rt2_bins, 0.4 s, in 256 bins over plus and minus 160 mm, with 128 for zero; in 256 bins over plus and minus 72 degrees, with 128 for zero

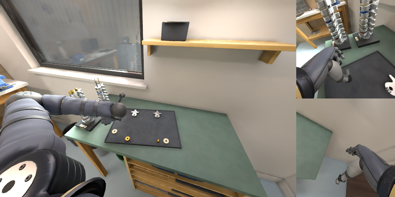R 515 -359 279, 0 0 -100, 100 0 0, 96, tips 15 -12 123, 21 106 124, 4 106 125, -13 107 122, -28 104 102. L 388 460 71, 36 15 -92, 38 -92 0, 24, tips 16 -19 106, 17 -74 108, 6 -43 75, -10 -40 66, -22 -39 60. Base. Head 30 36. Camera 125 44 559, 69 41 -59, 51 -86 0

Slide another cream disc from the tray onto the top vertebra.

0 128 128 128 128 128 128 0 128 128 128 128 128 128 128 128 128 128 128 128 128 128 128 101 106 107 128 129 128 191 128 128 128 128 128 128 128 128 128 128 128 128 128 128 128 128 128 128 128 128
